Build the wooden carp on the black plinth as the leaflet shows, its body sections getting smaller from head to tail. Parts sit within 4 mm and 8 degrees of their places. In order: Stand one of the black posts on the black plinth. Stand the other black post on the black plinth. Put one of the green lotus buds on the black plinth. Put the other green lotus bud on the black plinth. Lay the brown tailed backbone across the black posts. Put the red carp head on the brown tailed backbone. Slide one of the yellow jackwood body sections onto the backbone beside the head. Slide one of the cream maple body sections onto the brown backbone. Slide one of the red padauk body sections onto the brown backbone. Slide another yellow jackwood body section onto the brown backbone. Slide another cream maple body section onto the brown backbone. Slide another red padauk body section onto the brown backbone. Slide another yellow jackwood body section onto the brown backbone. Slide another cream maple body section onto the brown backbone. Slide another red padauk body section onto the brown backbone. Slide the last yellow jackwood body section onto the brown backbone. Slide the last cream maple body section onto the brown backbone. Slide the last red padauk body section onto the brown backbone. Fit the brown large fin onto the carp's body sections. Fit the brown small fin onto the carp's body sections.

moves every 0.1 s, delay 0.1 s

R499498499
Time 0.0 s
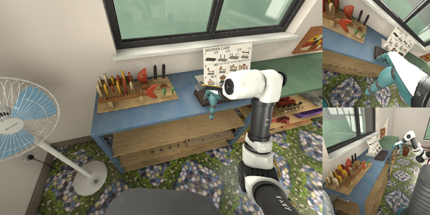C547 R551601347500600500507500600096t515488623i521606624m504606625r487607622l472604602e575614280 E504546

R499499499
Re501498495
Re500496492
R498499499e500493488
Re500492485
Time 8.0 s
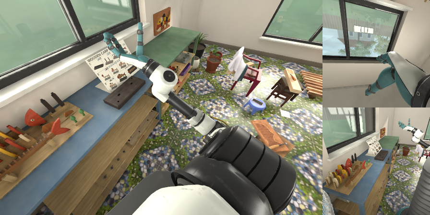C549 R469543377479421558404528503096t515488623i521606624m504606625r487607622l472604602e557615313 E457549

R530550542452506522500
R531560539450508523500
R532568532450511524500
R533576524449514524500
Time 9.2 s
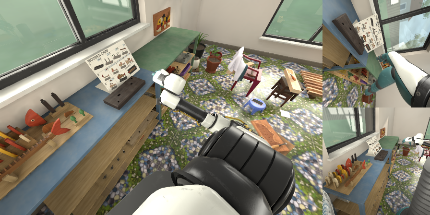C549 R501618397520581556423477560096t515488623i521606624m504606625r487607622l472604602e571608311 E457549

R497514486474514515500
R497510486478513512500
R497508487481512510500
R497506488483510508500
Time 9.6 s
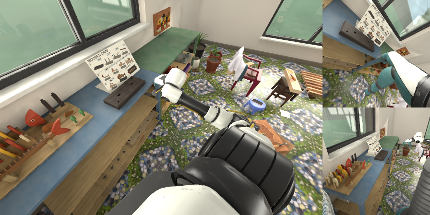C549 R500625391508597522440487579096t515488623i521606624m504606625r487607622l472604602e572604315 E457549

R497504490486508506500
R498502492490506504500
R498501495494504503500
R499500497497502501500
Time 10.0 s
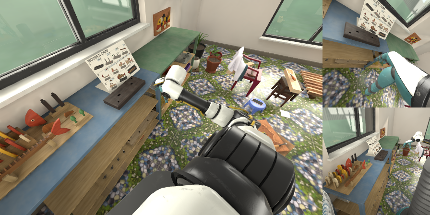C549 R499628387501600503451498587096t515488623i521606624m504606625r487607622l472604602e573601317 E457549

R499499498499501500500
hold
hold
hold
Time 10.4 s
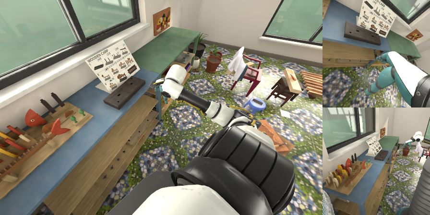C549 R499628386500600500453500588096t515488623i521606624m504606625r487607622l472604602e573601317 E457549

hold
hold
R498498499
R498497499
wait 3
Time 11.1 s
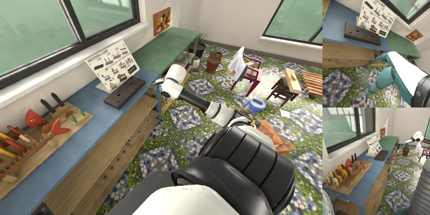C549 R499628386500600500453500588096t515488623i521606624m504606625r487607622l472604602e572601317 E457549

hold
Rr500499500
Ri501500500m501500500r500480501l501492504
Ri502500500r501448487l503463506
Ri502500500m502500500r502438457l507439486
Rr502459447l506448460
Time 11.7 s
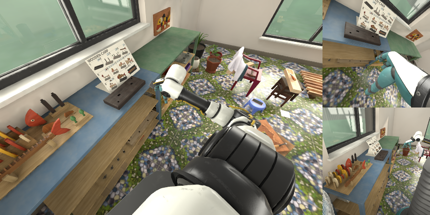C549 R499628386500600500453500588096t515488623i522605624m505606625r488566616l474578609e572601317 E457549

Rl504475456
Rr501499488l500497475
Rr500500498l501500492
Rr500500498l501500498
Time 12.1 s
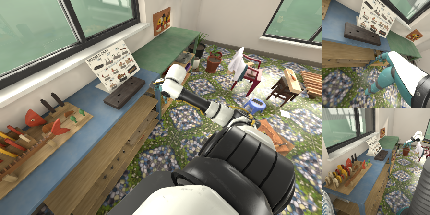C549 R499628386500600500453500588096t515488623i523606624m506606625r490540570l478539564e572601317 E457549

Rr500501497l500500496 B504500506
Rr500500498 B511500515
Rr500500498l500500498 B519500526
R495501503r500500499 B526501537
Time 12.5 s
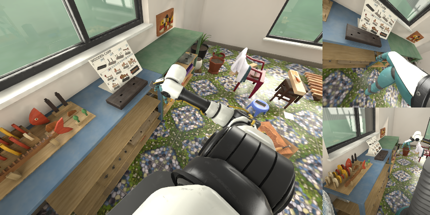C549 R498627386500600501453499588096t515488623i523606624m506606625r490540567l478539560e573601317 E457549

B532502547
B539502555
B544502562
B547503567
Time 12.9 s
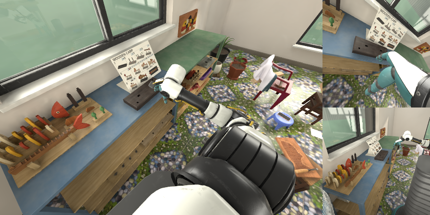C549 R498628386500600500453500588096t515488623i523606624m506606625r490540566l479539560e574602314 E457549

B549503571
B550503573
B550503572
B549503570
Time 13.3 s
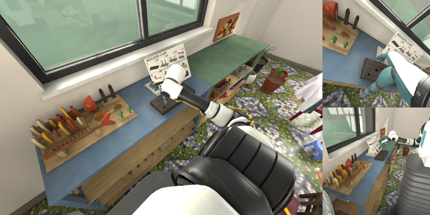C549 R498628386500600500453500588096t515488623i523606624m506606625r490540566l479539560e576602313 E457549

B547503567
B542503561
B538502554
B531501545
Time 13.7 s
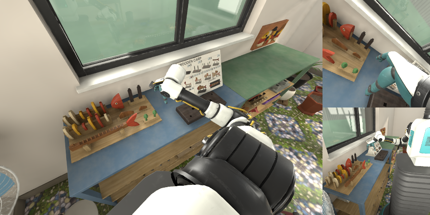C549 R499628385500600500453500588096t515488623i523606624m506606625r490540566l479539560e575602313 E457549

B525501535
B517500525
B509500514
hold
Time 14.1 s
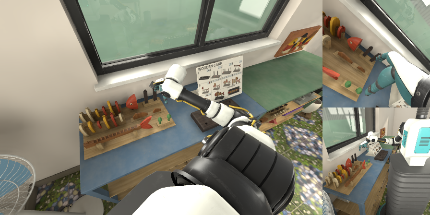C549 R499628385500600500453500588096t515488623i523606624m506606625r490540566l479539560e575601315 E457549

hold
hold
hold
hold
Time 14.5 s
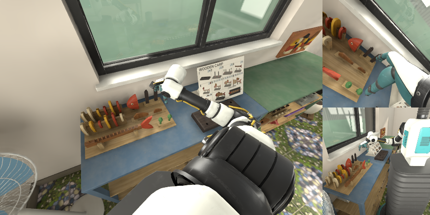C549 R499628386500600500453500588096t515488623i523606624m506606625r490540566l479539560e572601318 E457549

hold
hold
hold
hold
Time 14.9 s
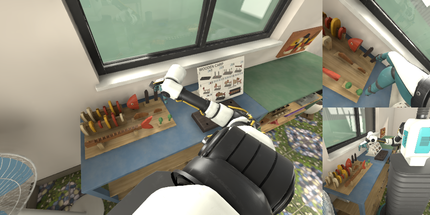C549 R499628386500600500453500588096t515488623i523606624m506606625r490540566l479539560e572602317 E457549

R497498507501500501500t500511501i500485501m500488500
R495499515502501501500
R494499521503502501500t500514501i501488500m500488500
R493499522504502501500t500512500i501489500m500488500
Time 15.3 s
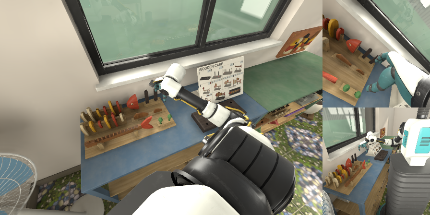C549 R498628390499600502453498588080t515498624i523591625m506595625r490540566l479539560e569603317 E457549

R492499522504501502500t500512500i500488500m500488500
R492499522504501502500t500511500i500488500m500488500
R492499522504502502500t500511500i500495500m500488500
R492498522505502502500t500509500i500495500m500495500
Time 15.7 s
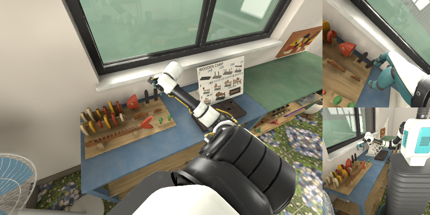C549 R495628399497600506455493589052t515512625i524578625m506581625r490540566l479539560e560609318 E457549

R490498521505501502500t500503500m500495500
R490499521504501502500t500503500
R488500520504502502500i500498500m500497500l500500499
R489501520504502501500i500499500m500499500
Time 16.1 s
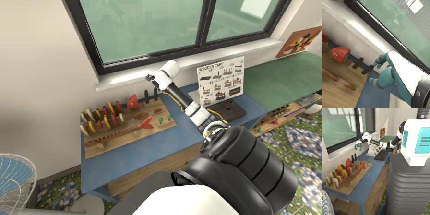C549 R492628407494599511457487589040t515519625i524574626m506574625r490540566l479539560e551612320 E457549

R489505518504501501500
R491510517504501501500
R492515514504501502500l501500500
R494517512
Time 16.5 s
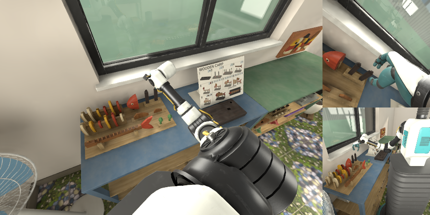C549 R488631415493598516459483590039t515520625i524573625m506574625r490540566l478539559e542614321 E457549

R495517509502501501500
R496514508502501501500
R498509504
R499503501
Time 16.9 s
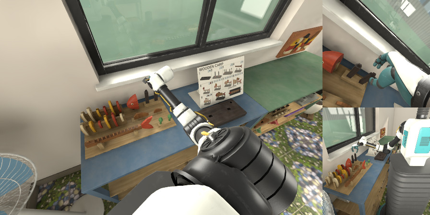C549 R486638419492598518460480589038t515520625i524573625m506574625r490540566l479539559e537615320 E457549

hold
hold
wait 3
R501498498
hold
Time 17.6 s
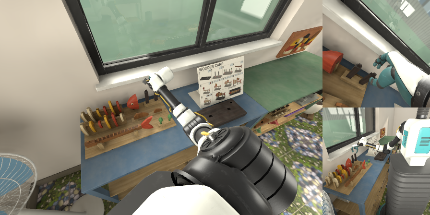C549 R486639419491598519460479589038t515520625i524573625m506574625r490540566l479539559e537615320 E457549

hold
hold
R499506502498501499500t500505500i500495500m500495500
R499515506495501497500
R498522507492501496500t500505500i500494500m500495500
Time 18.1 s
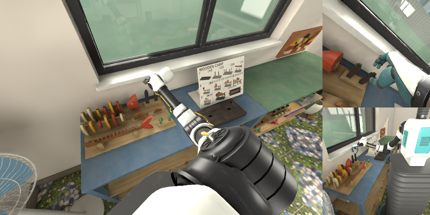C549 R486639420492598518460480590036t515521625i524572626m506572625r490540566l479539559e536615320 E457549

R498523507491500495500t500505500i500494500m500495500
R498522505490500495500t500505500i500494500m500495500
R499518502490500496500t500505500i500494500m500495500
R500510500493500497500t500505500i500494500m500495500
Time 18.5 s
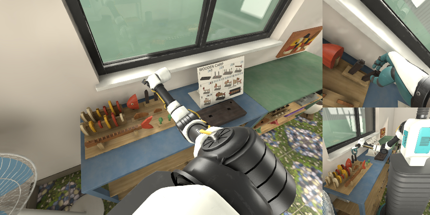C549 R486649422498600506460493591022t515528625i524564626m506565626r490540566l479539559e528613323 E457549

Rt500504500i500494500m500495500
Rt500505500i500494500m500495500
Rt499500500i500494500m500499500
Ri500494499
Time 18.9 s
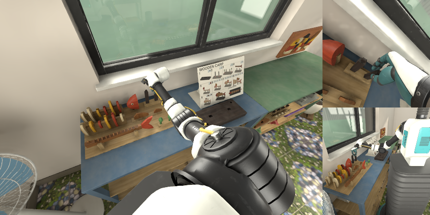C549 R486652422500600500460500592012t516532625i524557626m506560626r490540566l479539559e524611325 E457549

Rt500505498i500498499m500497498
Rt501510498i499498499m500494498r500500498l500500499
Rt501513497i499498499m500493498r500500497l500500497
Rt501511497m500493497r500500497
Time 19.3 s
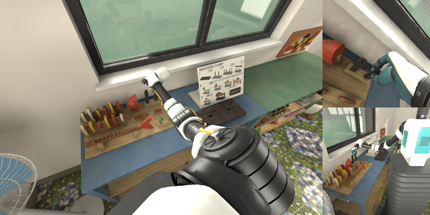C549 R486652422500600500460500592008t515533624i524552625m506560626r490540566l479539559e524611325 E457549

Rm500491496r500500497l501501497
Rr500500497
Rl502499499
Rt499509497
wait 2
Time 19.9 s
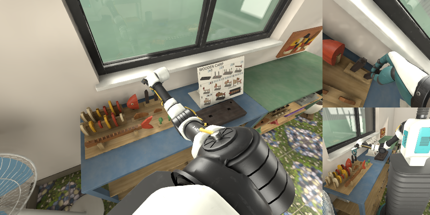C549 R486652422500600500460500592005t516535624i523550624m507561626r490540561l480538555e524611325 E457549

Rl501499501
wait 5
Rt500505499m500495498
Rt499500500m500499500l500501500
Rt500498500i500502500m500502500l500501500
Rt500496500i500505500m500504500l500499500
Rt500490500i501515501m500510499r500500501l500500501
Rt499486500i501520501m499513499r500500502l500500502
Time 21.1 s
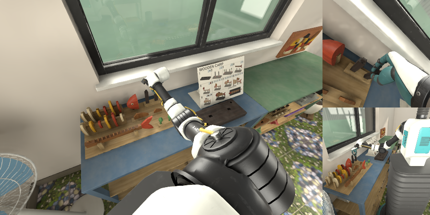C549 R486652422500600500460500592010t516532625i523552624m507563626r490540561l480538555e524611325 E457549

Rt499490500i501517501m499509499
Rm499503500r500500502
Rr500500502l500500501
Rr500500502l500500501
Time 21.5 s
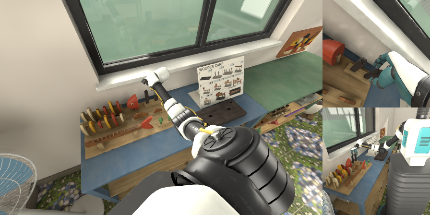C549 R486652422500600500460500592038t515520625i524572625m506575625r490540563l479538557e524611325 E457549

Rr500500502
Rl500501501
Ri500501500
Rl500501501
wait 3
R502499500
R504500501
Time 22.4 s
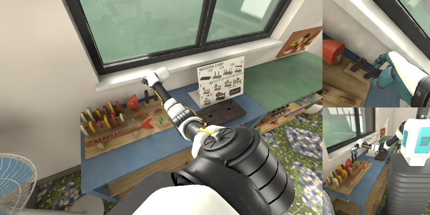C549 R486652422500600500460500592039t515520625i524574625m506574625r490540566l479539559e524611325 E457549

R505500502
R505500502
R505501502500501500500
R505501502
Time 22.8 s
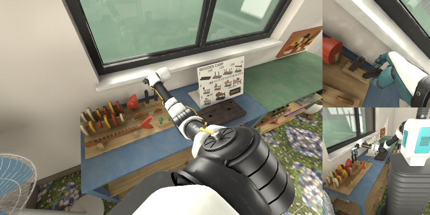C549 R488653424500600500460500592039t515520625i524574625m506574625r490540566l479539559e525610326 E457549

hold
hold
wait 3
Rt500506500i500495500m500495500
R500498499500499501500
